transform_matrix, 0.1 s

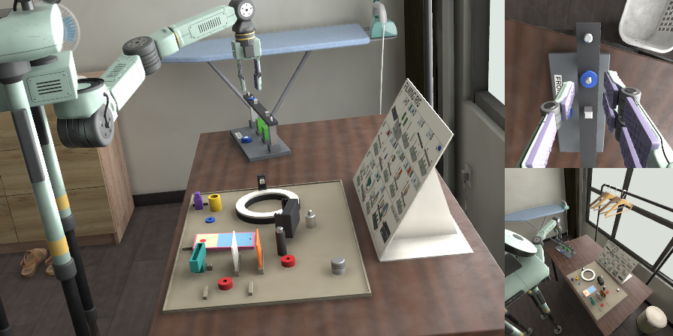R 742 414 941, 0 1 -100, 100 -1 0, 34. Base. Camera 315 -1636 1497, 18 91 -38, 97 -23 -11
matrix: 0.006 1.000 -0.003 0.742 1.000 -0.006 0.005 0.414 0.005 -0.003 -1.000 0.941; gripper: 0.034
base: 0.000 0.000 0.000

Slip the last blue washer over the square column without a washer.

base: 0.000 0.001 0.004
